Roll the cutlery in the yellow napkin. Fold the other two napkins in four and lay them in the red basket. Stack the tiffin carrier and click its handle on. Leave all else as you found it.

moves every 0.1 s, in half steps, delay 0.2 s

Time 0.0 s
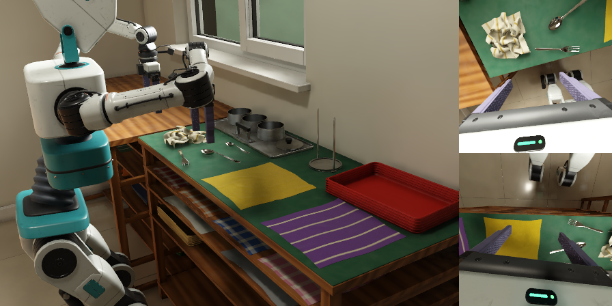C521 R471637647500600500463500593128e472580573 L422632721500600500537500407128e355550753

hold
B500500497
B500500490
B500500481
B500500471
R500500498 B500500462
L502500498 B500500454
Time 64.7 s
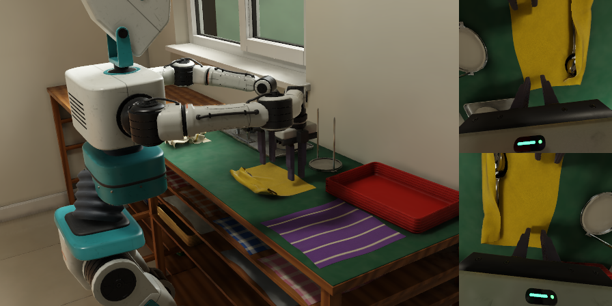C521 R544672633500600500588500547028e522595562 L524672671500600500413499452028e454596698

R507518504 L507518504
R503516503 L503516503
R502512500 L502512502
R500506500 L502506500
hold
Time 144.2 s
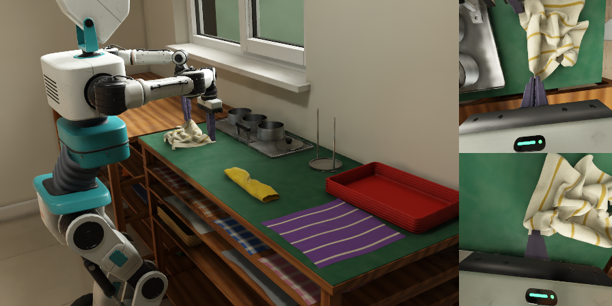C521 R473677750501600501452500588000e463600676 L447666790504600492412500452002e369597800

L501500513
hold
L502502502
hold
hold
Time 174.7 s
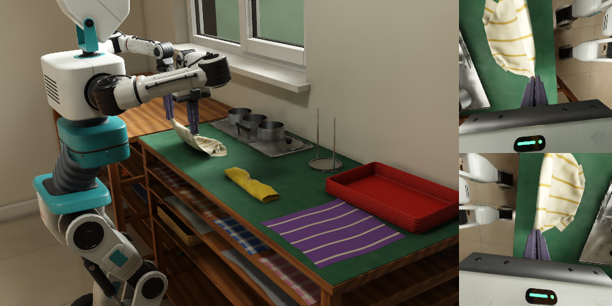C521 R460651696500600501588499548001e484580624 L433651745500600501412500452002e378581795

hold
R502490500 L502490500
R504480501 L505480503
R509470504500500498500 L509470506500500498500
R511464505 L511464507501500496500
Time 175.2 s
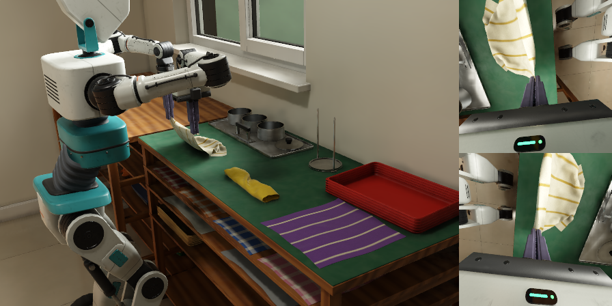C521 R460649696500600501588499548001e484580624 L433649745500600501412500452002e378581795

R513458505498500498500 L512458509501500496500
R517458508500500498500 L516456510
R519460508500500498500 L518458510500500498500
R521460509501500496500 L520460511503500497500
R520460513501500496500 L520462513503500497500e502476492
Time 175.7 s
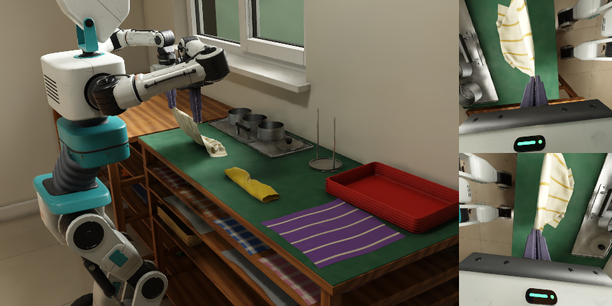C521 R464639698502600501588498548001e483576624 L437639748502600501412502452002e377577795

R522460513501500496500 L522460511503502497500
R526462514501500496500e493478505 L526462514501500496500
R529462515503500497500 L529462515501500494500
R529464515503500497500 L529464515503500495500
R529466517501500494500 L531466517
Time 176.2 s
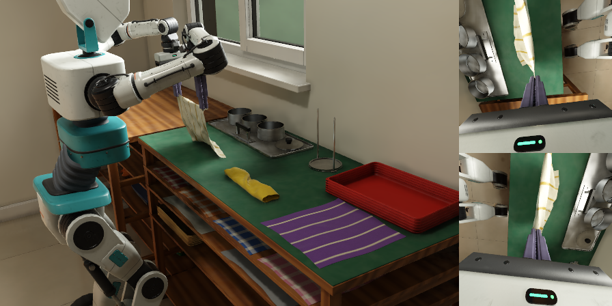C521 R471628701505600503588494548001e482570626 L443628751506600502413506452002e378572793

R531468517501500494500 L532468520503500497500
R533472518503500497500 L533472518503500495500
R535476518503500497500 L533476518503500495500
R536478520503500495500 L535478518503500497500
R538478521503500495500 L536478520503500497500
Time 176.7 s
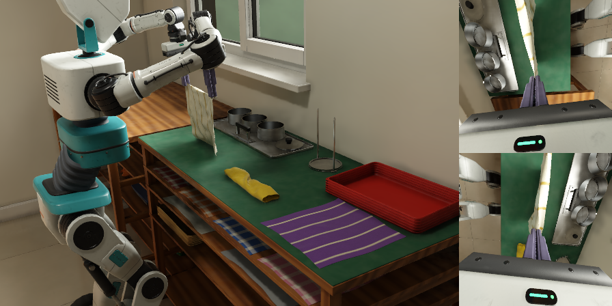C521 R479619706509600505587490548001e480567629 L452619756509599505413510452002e382568790

R538478521501500494500 L540478521503500495500
R540482521501500494500 L540480521504500493500e513488487
R542484522503500495500 L540484523e513488487
R542488522 L542488524503500495500
R540494521503500497500 L542496522503500495500
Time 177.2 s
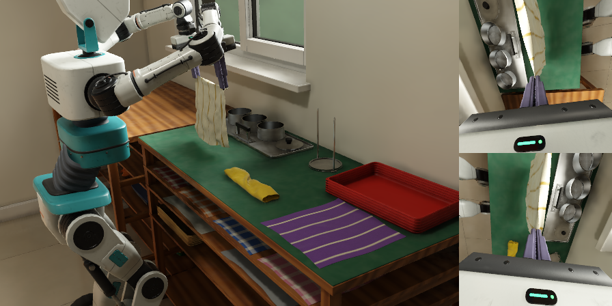C521 R490613712513599506587486548001e479565634 L462613762513599507413515453002e386566786

R540500523503500495500 L542500524
R540502523 L540502521501500496500
R536504520 L536504520
R531506515501500496500 L531506517
R522506511 L522506511502500498500
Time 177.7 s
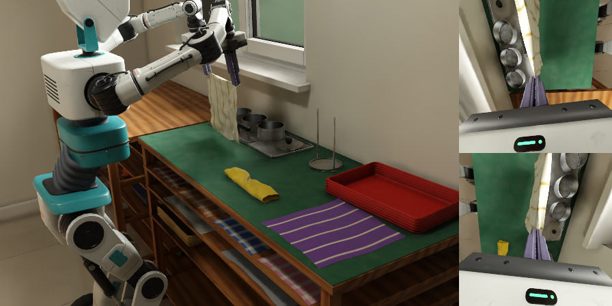C521 R501612718515598508586483547001e478565640 L474612768516598508414518453002e393566782

R515504507 L515504507
R507502504
L502500502
R500500500
hold
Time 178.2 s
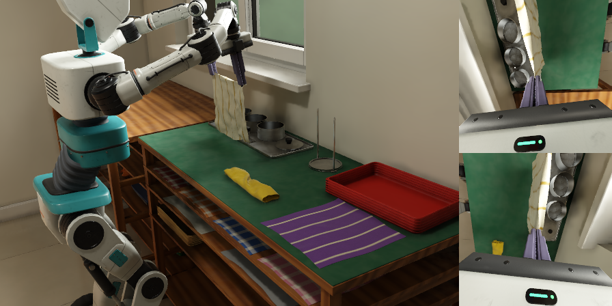C521 R506614720517598509586481547001e477566644 L478614770517598509414519453002e396567779

hold
hold
hold
hold
hold
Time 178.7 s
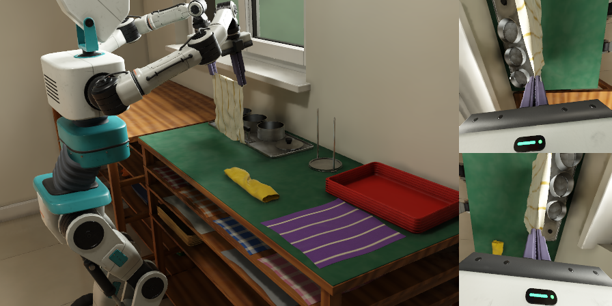C521 R506614720517598509586481547001e477566644 L478614770517598509414519453002e396567779

hold
hold
hold
hold
hold
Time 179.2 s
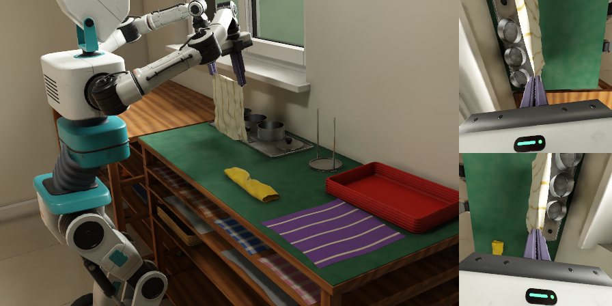C521 R506614720517598509586481547001e477566643 L478613770517598509414519453002e396567779

hold
hold
hold
hold
hold
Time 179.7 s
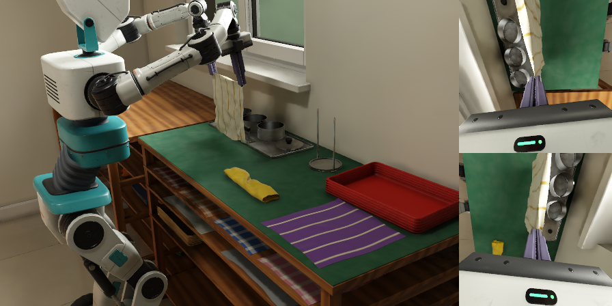C521 R506614720517598509586481547001e477566643 L478613770517598509414519453002e396567779

hold
hold
R496504499 L495506497
R491510496 L489512493
R483516492 L484516490
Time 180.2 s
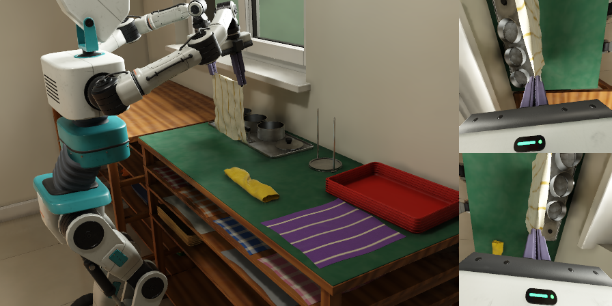C521 R505614720517598509586481547001e477566643 L478614770517598509414519453002e396567779

R478518489502500500500 L478518489
R474518486 L474518486e480502516
R471516485500500502500 L471516483498500502500e480502516
R469514483 L469514483e480502516
R469514483499500504500 L469514485497500503500
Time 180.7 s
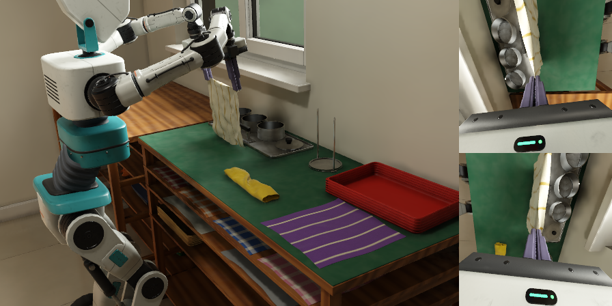C521 R500618717517598509586481547001e479568639 L472618767517598509414519453002e392569783

R469516483 L469516483
R469518483497500503500 L469518483499502504500
R469520483 L469518485
R471520485497500503500 L471520485497500503500
R473520484e501498486 L471520483
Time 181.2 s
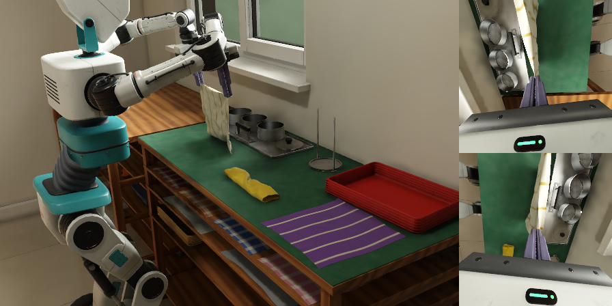C521 R491622712515599508587483547001e480569633 L464623762515599508413517453002e387570787

R473522484499500504500 L473522484497500503500
R471520485 L473522484
R472522486497500503500 L472522486499500504500
R472522486497500503500 L472522486499500504500
R472524486 L472522486497500503500e488502508
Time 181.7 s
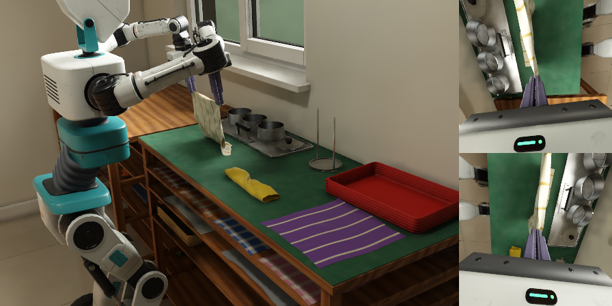C521 R483628708512599507587486547001e481570629 L456629758513599506413514453002e383573790

R472524486499500504500 L472524486
R473524484 L472524486499500504500
R472524486497500503500 L472524486499500504500
R474524486497500503500 L474522486497500503500
R472522486499500504500 L474524486497500503500
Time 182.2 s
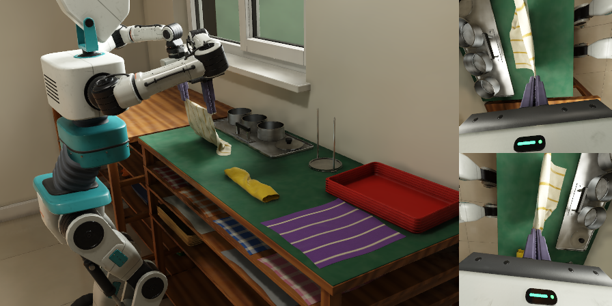C521 R476635704510599506587489547001e482573626 L448635754509599505413511452002e380574793

R474522486499500504500 L472524486
R474524486497500503500 L473524484499500504500
R472524486497500503500 L473522484497500503500
R473522484497500503500 L472522486497502505500
R473522484497500505500 L472524486
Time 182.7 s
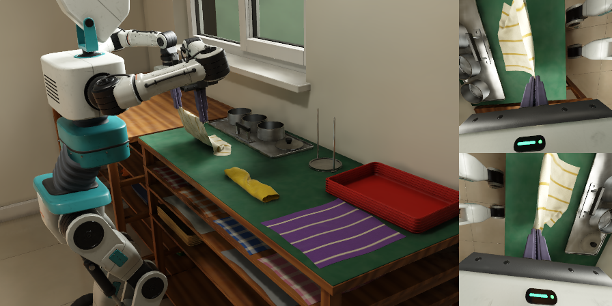C521 R468642700507600504588493547001e483575625 L441642750507600504413508452002e378577794

R472524486 L472524486497500503500
R472524486499500504500 L472524486497500505500
R472522486499500504500 L472522486e496500501
R475522484497500505500 L473522484499500504500e495502503
R476520486 L476520486497500503500e495508503
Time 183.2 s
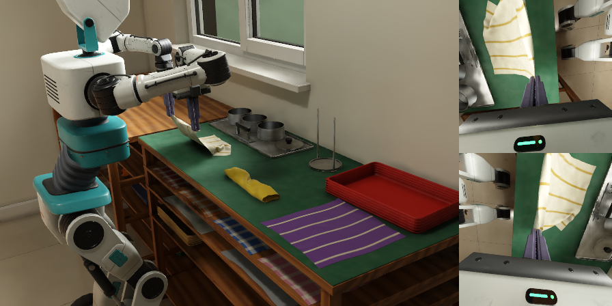C521 R461648696503600502588496548001e484578624 L433648746503600501412503452002e376580796

R480518489499500504500 L480518489497500503500
R483512492 L485512493
R491508496 L491506494500500502500
R495504497 L495504497
hold
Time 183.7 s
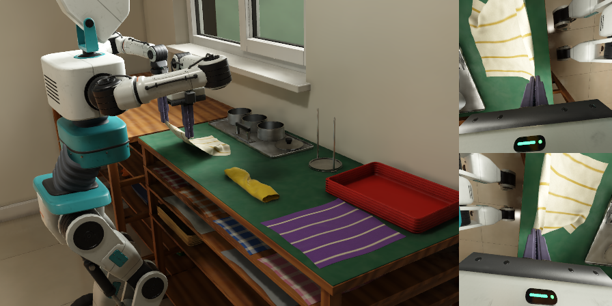C521 R455653693500600501588499548001e484581623 L428653743501600500412500452002e375582797

hold
hold
hold
R503494503 L503494503
R505486503 L509486504500500498500
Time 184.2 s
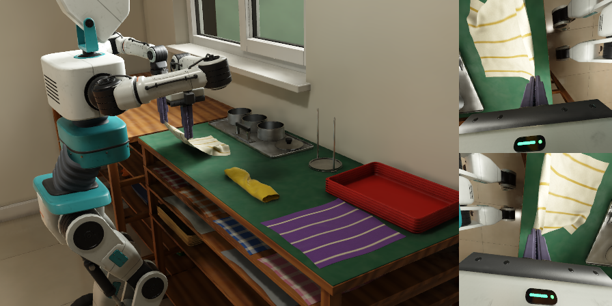C521 R455653692500600501588500548001e484581623 L427653743500600500412500452002e375582797

R507478504 L515480507
R511472505500500498500 L517476508502500498500
R515470507 L519472508
R515468507498500498500 L521470509502500498500
R517468508501500496500 L523472509
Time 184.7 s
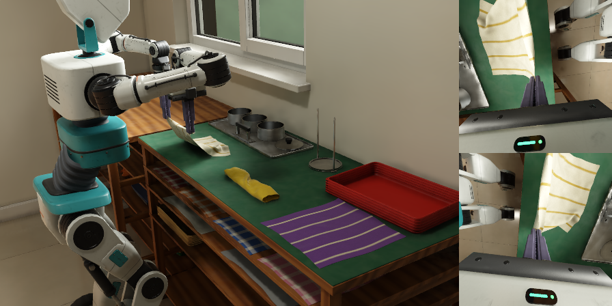C521 R457648694501600501588499548001e484579623 L431648744501600501412501452002e376580796

R517470508e494476499 L523474509501500496500
R519472506500500498500e496482501 L523472509
R521470509501500496500e495484503 L523472509503500497500
R521472509e496486501 L524474510503500497500
R523472509501500496500e498490502 L524474510503500497500
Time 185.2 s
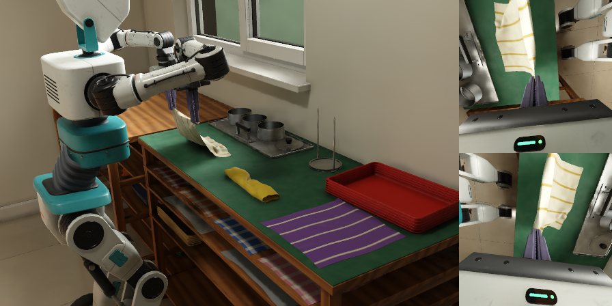C521 R462639696503600501588497548001e483574623 L437640747503600501412504452002e377577795

R525474508e498492500 L524474510
R525474508503500497500 L525474508503500497500
R526474510503500497500 L525476508
R526472510501500496500 L524476510501500496500
R524474510501500496500 L524478510501500496500
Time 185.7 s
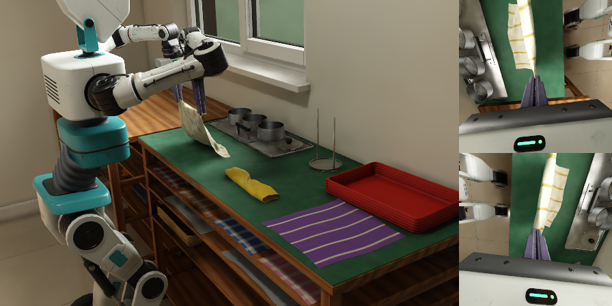C521 R468631698506600503588493548001e482571623 L444633749506600504412507452002e380574792

R524476510 L523478507503500497500
R523478507501500496500 L519482506
R519480506 L517486506500500498500
R513486505 L511490505500500498500
R507492504 L508494502
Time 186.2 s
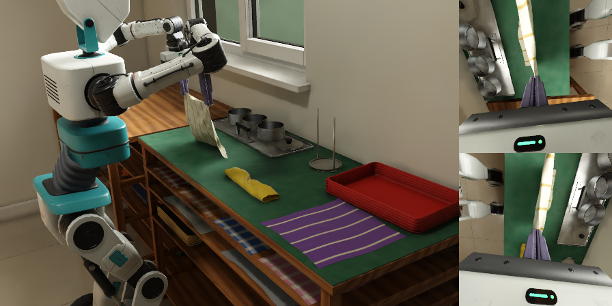C521 R475625700509600504587490547001e481569624 L450627751508600505413510452002e383571790

R504496501
R502498500
L500500502
hold
L500500500
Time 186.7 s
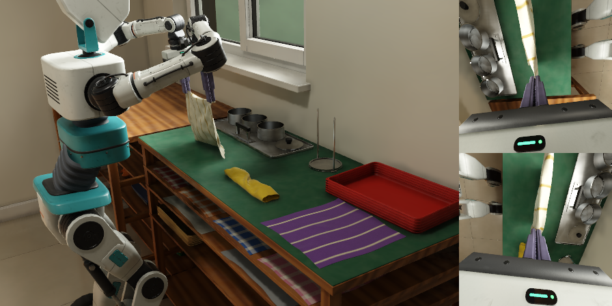C521 R477623701509600504587490547001e481568625 L451626752509599505413510452002e384571790

hold
hold
hold
R495500495502498500500 L495500497
R488502491 L489502493e493494503
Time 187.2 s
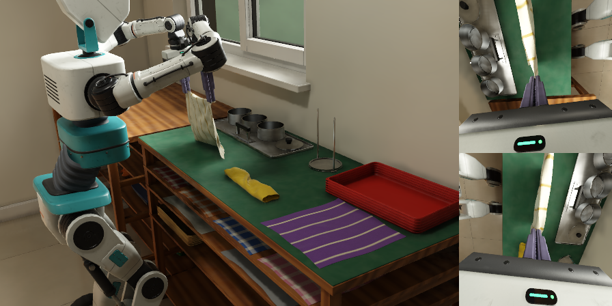C521 R477623701509599504587490547001e481568625 L451626752509599505413510452002e383571790

R480504487 L482504490e491496504
R475506484500500502500 L476506486500500502500e491498504
R473508484 L475508484498500502500
R473510482500500502500 L475508484498500502500
R475512484499500504500 L474512486497500503500
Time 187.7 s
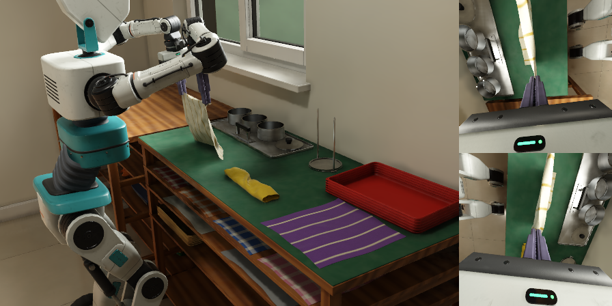C521 R472624698508600505587490548001e481568622 L447627749509600505413510452002e382570790

R475516484 L474514486
R477520485499500504500 L477518485499500504500
R477522485 L477520485499500504500
R476522486498500502500 L476522486
R478524487497500503500 L476522486498500502500
